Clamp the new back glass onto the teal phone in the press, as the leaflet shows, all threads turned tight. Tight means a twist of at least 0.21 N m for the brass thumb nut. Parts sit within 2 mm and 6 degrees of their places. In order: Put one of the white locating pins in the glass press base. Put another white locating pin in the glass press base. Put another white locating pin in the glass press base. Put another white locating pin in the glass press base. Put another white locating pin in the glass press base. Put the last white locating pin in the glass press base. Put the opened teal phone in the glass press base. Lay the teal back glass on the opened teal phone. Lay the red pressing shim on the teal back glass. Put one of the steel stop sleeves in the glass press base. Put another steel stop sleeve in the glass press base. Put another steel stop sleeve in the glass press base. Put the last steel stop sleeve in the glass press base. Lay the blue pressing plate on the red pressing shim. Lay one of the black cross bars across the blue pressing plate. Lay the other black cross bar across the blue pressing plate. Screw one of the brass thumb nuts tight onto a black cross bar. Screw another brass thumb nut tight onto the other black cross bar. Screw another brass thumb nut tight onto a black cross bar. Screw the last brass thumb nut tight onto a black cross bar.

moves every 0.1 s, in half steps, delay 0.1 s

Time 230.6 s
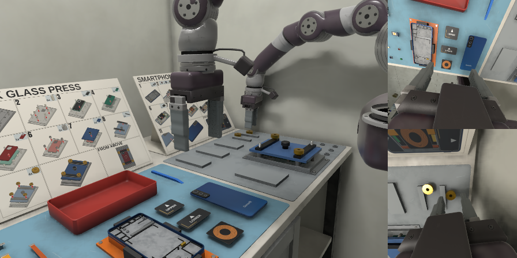C514 R555571528494600504553500585041e595479478 L501538376500600500565500576088e542426360

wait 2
R497506497
R495512494
R495518494
R499520496
R500518497
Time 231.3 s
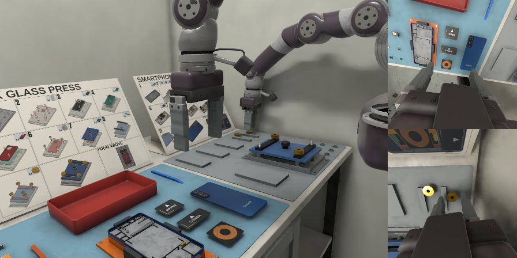C514 R554574527494600504553500585041e594481478 L501538376500600500565500576088e542426360

R502512499
hold
hold
hold
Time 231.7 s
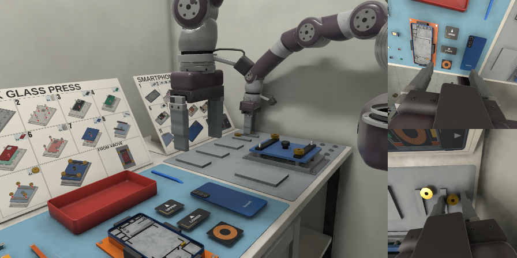C514 R554577527494600504553500585041e594483478 L501538376500600500565500576088e542426360

R502498499500500500476
hold
hold
hold
R502490496
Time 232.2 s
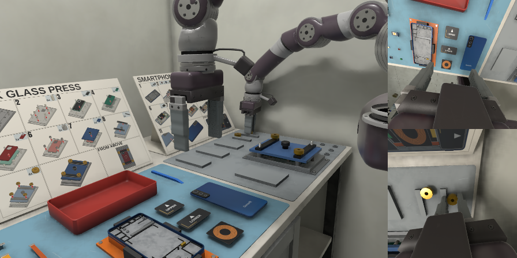C514 R554577527494600504553500585025e594483478 L501538376500600500565500576088e542426360

R502474496
R508460481500494500500
R520452455500484500500
R533452429500468500500
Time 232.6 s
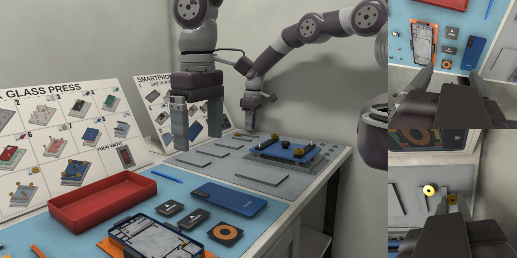C514 R554573526494600504552500586025e595478477 L501538377500600500565500576088e542426360

R540458410499448498500
R544466402499432498500
R543472401499418498500
R542478403497410497500
